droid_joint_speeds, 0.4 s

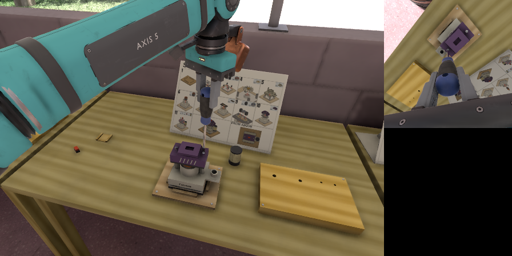R joints 17 -2 81 0 101 6, 591 -158 1162, 0 0 -100, 38 92 0, 31. Camera 138 -316 1434, 73 32 -60, 41 -91 1

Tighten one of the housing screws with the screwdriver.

[-0.01, 0.00, 0.00, 0.00, 0.00, -2.05, 0.80]
